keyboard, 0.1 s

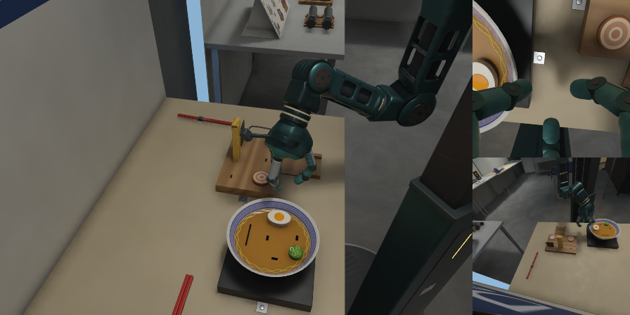R 101 588 550, -1 100 -2, 60 2 80, 45, tips 0 -31 153, 26 15 152, -26 15 152. Base. Camera 729, -1 69 73, 100 2 0

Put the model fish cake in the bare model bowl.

> f4 w19 e4
